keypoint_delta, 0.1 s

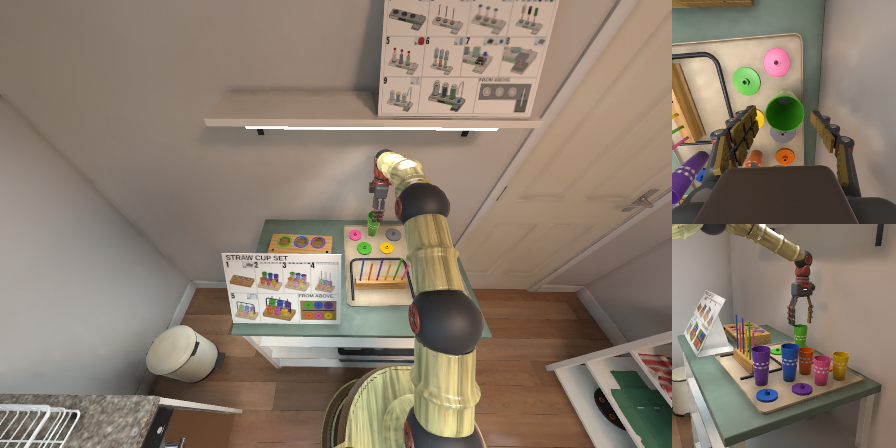R 189 754 749, 0 100 -1, 1 1 100, 86. Base. Camera 920, 0 75 67, 100 0 0

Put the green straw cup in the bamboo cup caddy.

R499527500500501501500501501 B500500500
